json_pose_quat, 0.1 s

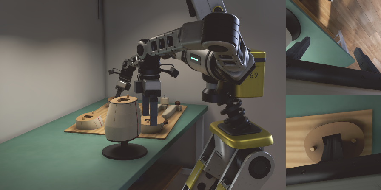R 307 -769 40, 36 -11 -93, -30 -95 0, 3. L 319 200 199, 0 0 -100, 0 100 0, 110. Base. Camera 566 1414 524, -18 -96 -20, -98 18 0
{"right": {"position": [0.307, -0.769, 0.040], "rotation": [0.027, 0.971, -0.148, 0.188], "gripper": 0.003}, "left": {"position": [0.319, 0.200, 0.199], "rotation": [0.000, 0.000, -1.000, 0.000], "gripper": 0.110}, "base": [0.000, 0.000, 0.000]}

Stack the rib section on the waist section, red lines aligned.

{"right": {"position": [0.307, -0.770, 0.041], "rotation": [0.027, 0.971, -0.145, 0.188], "gripper": 0.022}, "left": {"position": [0.320, 0.200, 0.199]}}
